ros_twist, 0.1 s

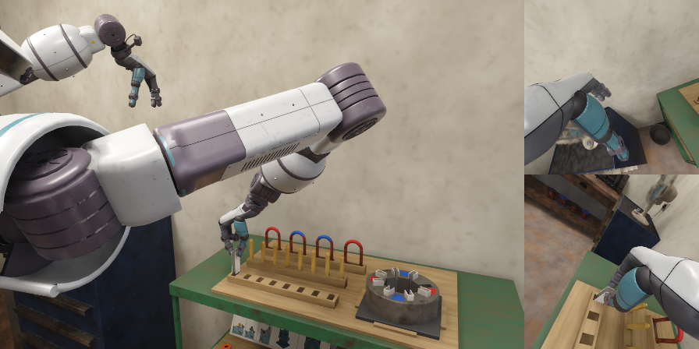R 665 -183 117, 0 0 -100, 29 96 0, 2, tips 22 40 153, 24 70 155, 9 53 89. L 772 180 592, 0 0 -100, -100 0 0, 119, tips 21 14 152, 30 -130 154, 6 -130 154. Base. Camera -310 -596 582, 93 30 -20, 30 -95 -3

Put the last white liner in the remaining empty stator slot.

right_twist: {linear: {x: -0.004, y: -0.211, z: 0.090}, angular: {x: 0.01, y: 0.07, z: -0.43}}
right_gripper: {position: 0.000}
right_thumb: {thumb_x: 0.000, thumb_y: 0.000, thumb_z: 0.000}
right_index: {index_x: 0.000, index_y: 0.000, index_z: 0.000}
right_middle: {middle_x: 0.000, middle_y: -0.003, middle_z: -0.012}
left_twist: {linear: {x: 0.000, y: 0.000, z: 0.000}, angular: {x: 0.00, y: 0.00, z: 0.00}}
left_gripper: {position: 0.119}
left_thumb: {thumb_x: 0.000, thumb_y: 0.000, thumb_z: 0.000}
left_index: {index_x: 0.000, index_y: 0.000, index_z: 0.000}
left_middle: {middle_x: 0.000, middle_y: 0.000, middle_z: 0.000}
cmd_vel: {linear: {x: 0.000, y: 0.000}, angular: {z: 0.00}}
